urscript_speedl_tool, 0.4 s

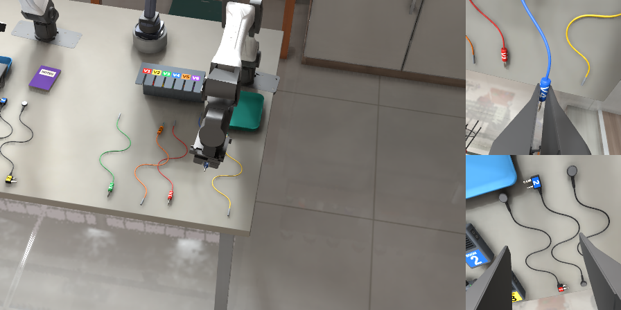R -545 1426 1414, 2 100 0, 98 -2 -21, 75. L 18 1445 1188, -17 96 -23, 97 12 -20, 9. Camera 1553, 4 77 64, 100 -6 0

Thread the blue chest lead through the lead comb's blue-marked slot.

speedl(in_tool([0.000, 0.000, 0.000, 0.00, 0.00, 0.00]), a=5) # right
rq_move(0) # right
speedl(in_tool([-0.046, 0.011, -0.262, 0.37, -0.76, 0.35]), a=5) # left
rq_move(255) # left
